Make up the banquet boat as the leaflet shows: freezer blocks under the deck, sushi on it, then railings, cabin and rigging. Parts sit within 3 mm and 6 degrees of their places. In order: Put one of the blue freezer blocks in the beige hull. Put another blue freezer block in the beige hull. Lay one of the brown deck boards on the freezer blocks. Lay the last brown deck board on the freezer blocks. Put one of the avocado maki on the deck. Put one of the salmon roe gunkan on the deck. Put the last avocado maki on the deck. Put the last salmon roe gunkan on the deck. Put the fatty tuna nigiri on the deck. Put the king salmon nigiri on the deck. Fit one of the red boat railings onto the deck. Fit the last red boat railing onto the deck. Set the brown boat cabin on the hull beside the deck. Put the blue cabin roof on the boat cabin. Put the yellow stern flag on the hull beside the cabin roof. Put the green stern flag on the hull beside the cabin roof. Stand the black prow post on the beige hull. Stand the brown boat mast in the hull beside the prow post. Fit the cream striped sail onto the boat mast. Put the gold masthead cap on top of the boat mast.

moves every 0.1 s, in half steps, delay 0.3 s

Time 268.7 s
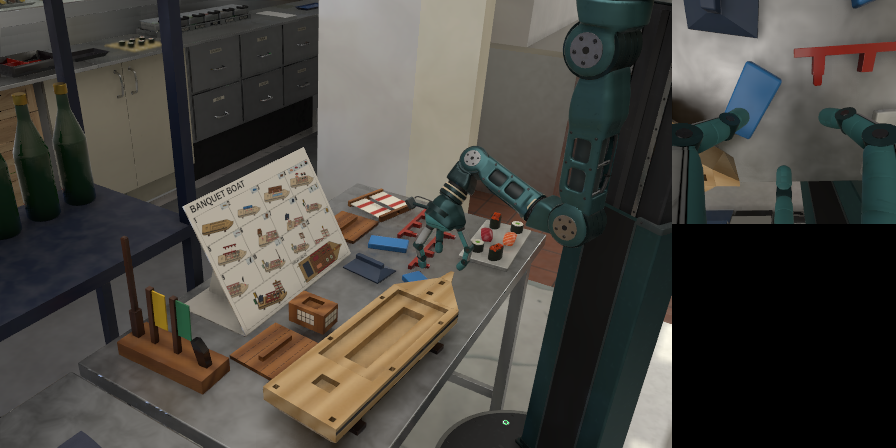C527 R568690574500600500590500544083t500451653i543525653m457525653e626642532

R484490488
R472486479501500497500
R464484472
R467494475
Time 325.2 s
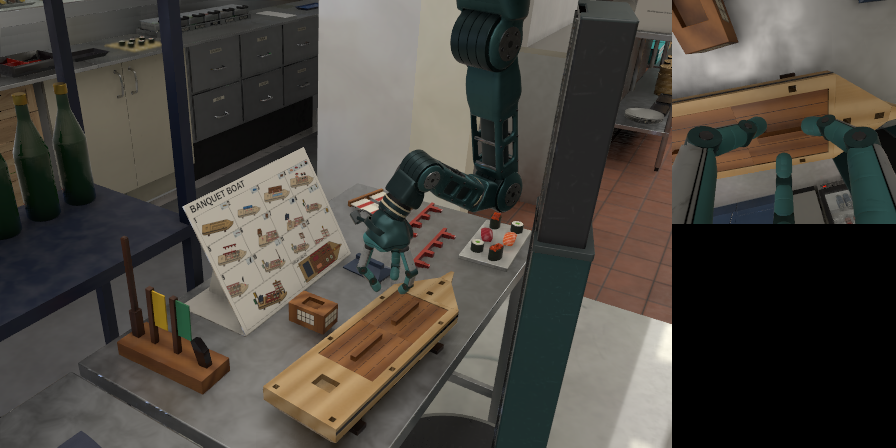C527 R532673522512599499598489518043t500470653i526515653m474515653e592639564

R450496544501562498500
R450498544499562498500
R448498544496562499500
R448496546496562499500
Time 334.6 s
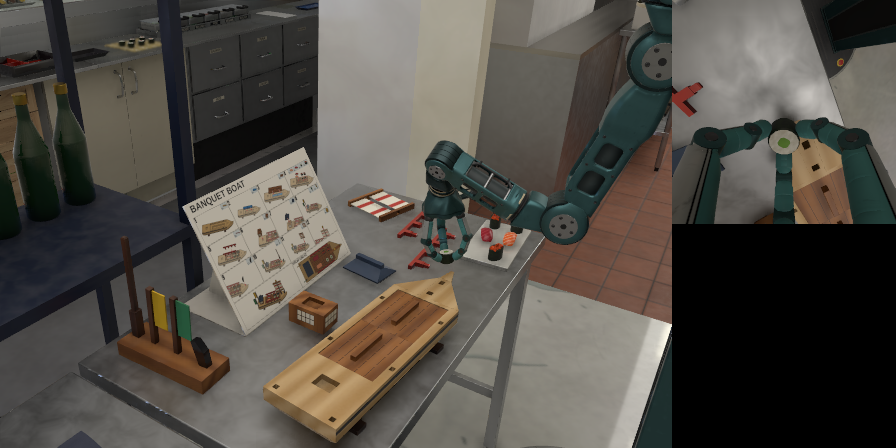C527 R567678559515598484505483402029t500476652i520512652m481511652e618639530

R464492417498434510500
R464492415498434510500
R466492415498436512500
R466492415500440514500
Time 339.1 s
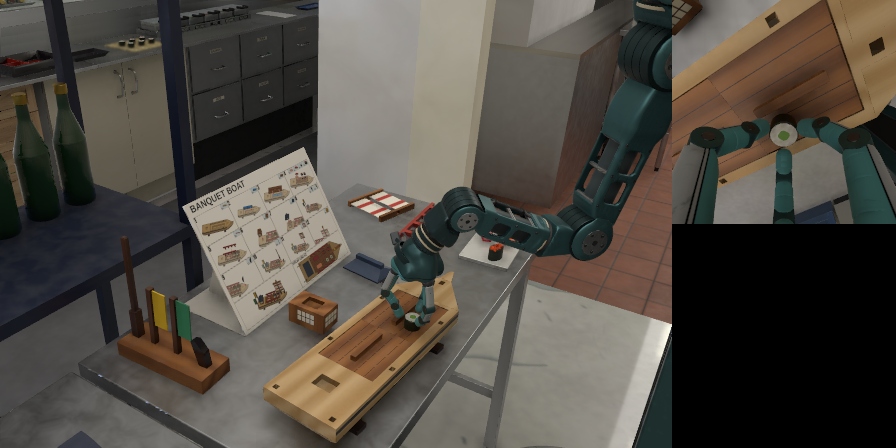C527 R543679506501600500599499488034t500474652i522512653m479512653e622640518

R562498609498540488500
R566506613498546490500
R568510613500548492500
R570512611500550494500
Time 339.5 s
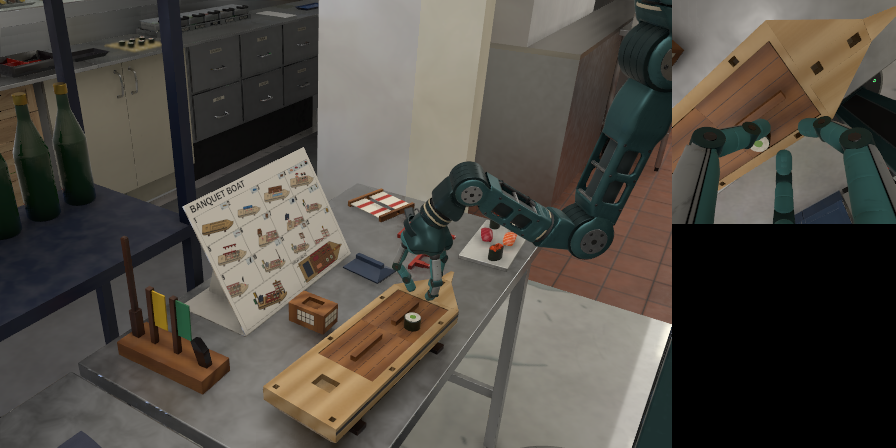C527 R551673520506600499596494471035t500475652i523513653m478513653e625641521

R572512611500554496500
R574512611502556496500
R574512611504556498500
R576514609506554500500
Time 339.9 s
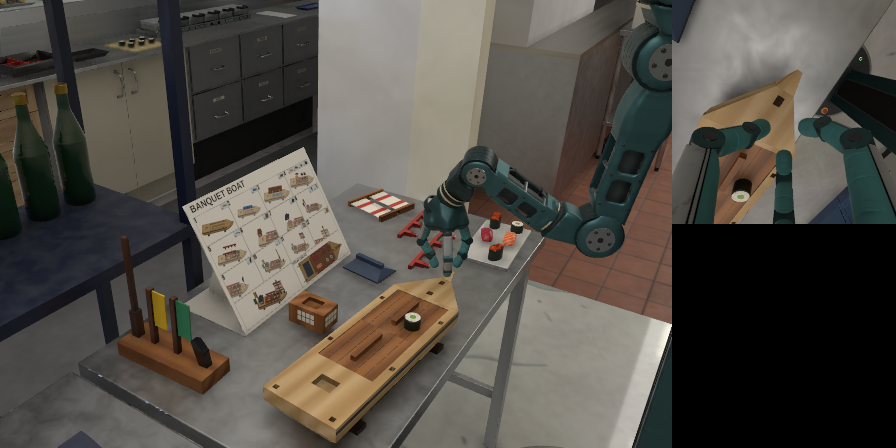C527 R566674544510599494579489440035t500475652i523513653m478513653e633642524

R576514607506554502500
R578514607508554502500
R580514605510550502500
R576516599512546502500
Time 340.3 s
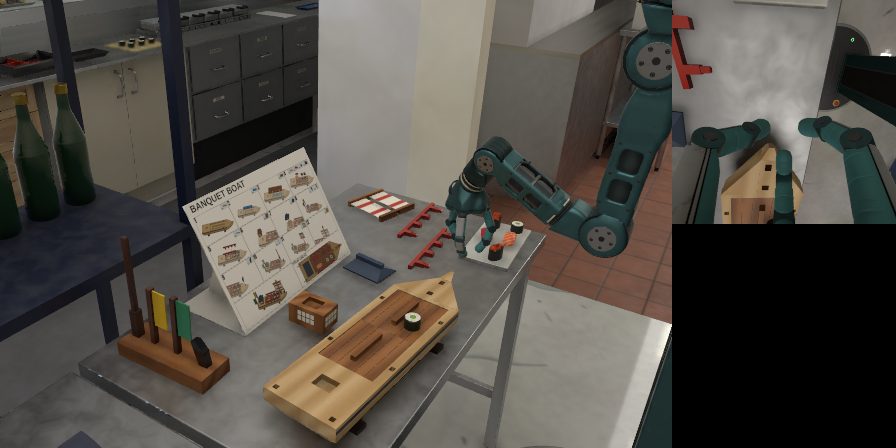C527 R582677568507599491548489413035t500475652i523513653m478513653e638642524

R568518591514540502500
R551522565510528502500
R529524537508516500500
R514520518
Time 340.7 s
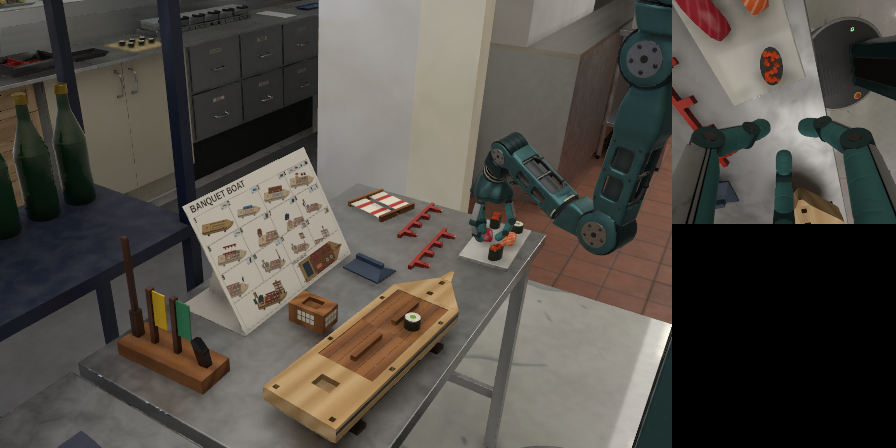C527 R599680590501600494512494401035t500475652i523513653m478513653e638642526

R504514506502502500500
R500508500
hold
hold
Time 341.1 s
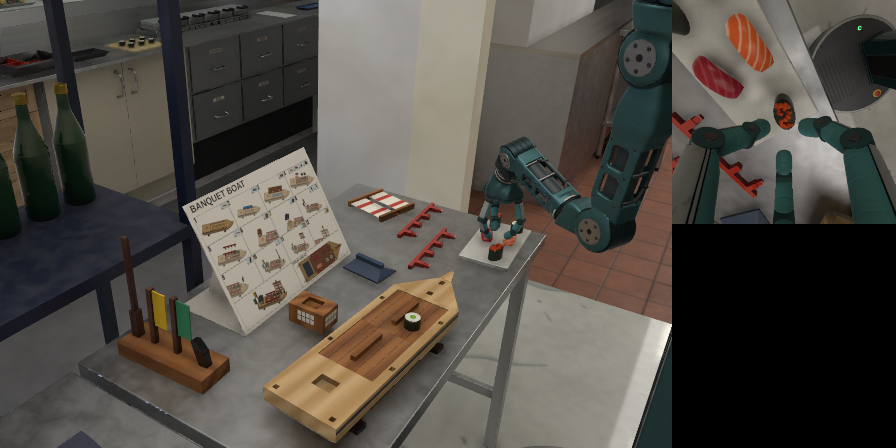C527 R607684600500600499498499400035t500475652i523513653m478513653e638642527

hold
R500500500500498500500t500495500i504502499m495503499
R500502500502496498500
R500508500502494498500m496502500
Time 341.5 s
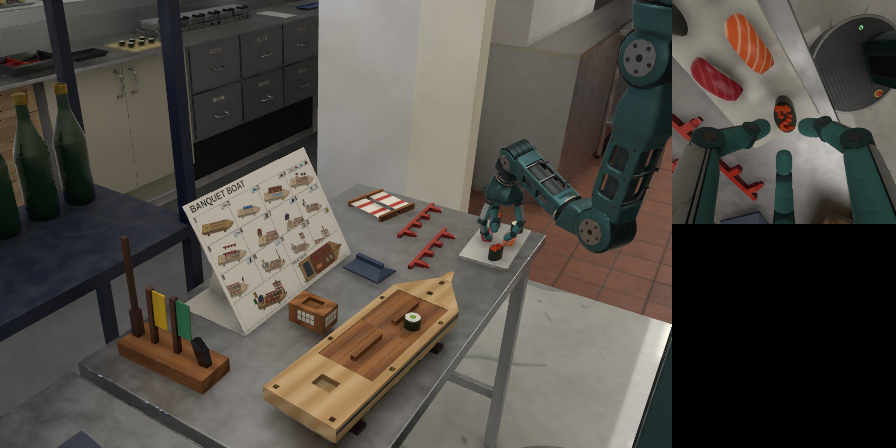C527 R607685600500600500498500400035t500475652i523513653m478513653e638642527

R500516498500494500500t500498500i502501500
R500526500
R500532500
R500534500
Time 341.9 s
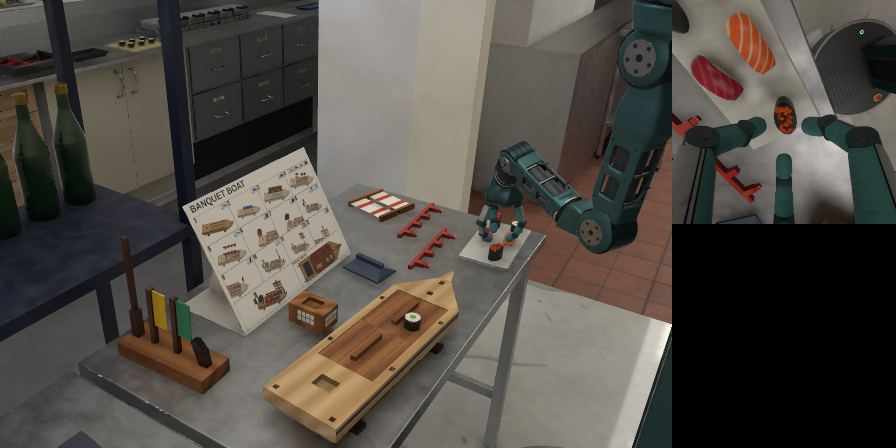C527 R607687600501600500501500400044t500470652i526515652m474515652e638642526

R500532500
R502526500
R502518500
R500512500
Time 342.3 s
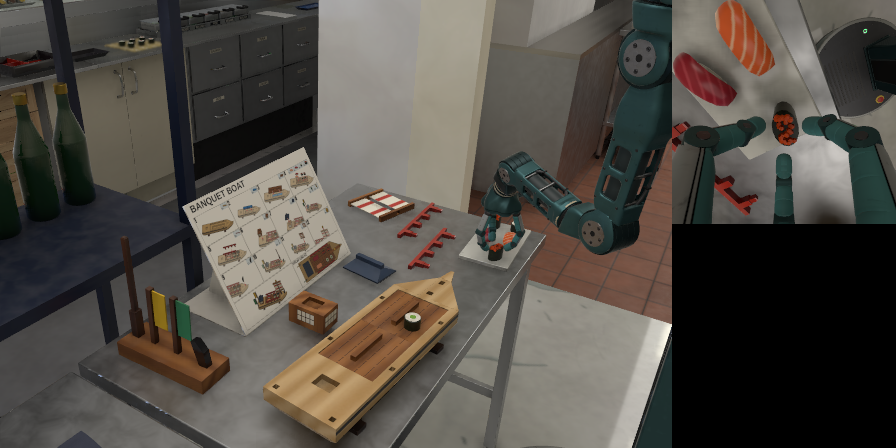C527 R607693600500600500502500400045t500469652i527515652m473515653e639642525

R500508500
hold
hold
hold
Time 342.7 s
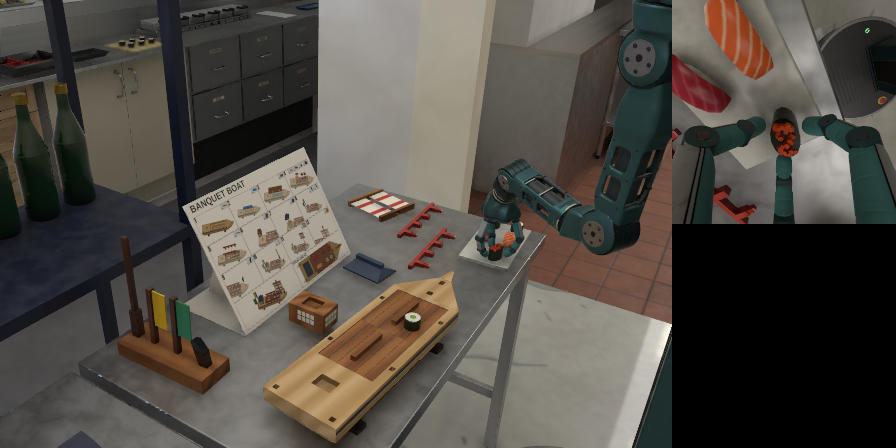C527 R607697600500600500502500400045t500469652i527515652m473515653e639642525

Rt500505500i496498500m505497500
hold
Rt500505500m505497500
Rt500505500i496498500m505497500
Rt500505500i496498500m505497500
Rt500505500m505497499
